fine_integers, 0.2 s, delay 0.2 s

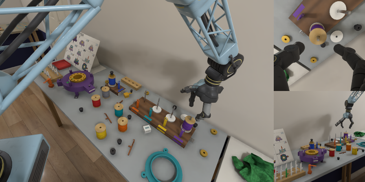R 260 -739 177, 6 -1 -100, 99 -16 6, 64, tips 0 -45 176, 30 125 157, 0 42 178, -30 124 157. Base. Camera -113 -321 645, 75 -22 -63, -22 -97 8
25963,-73871,17748,23580,20077,636,6374,0,-4458,17564,3034,12468,15688,0,4245,17823,-3035,12448,15720,0,0,0

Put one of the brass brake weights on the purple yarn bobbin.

25904,-73895,17973,23596,20082,644,7208,0,-5158,17864,3034,12467,15731,0,4945,18023,-3034,12399,15753,-7,0,2
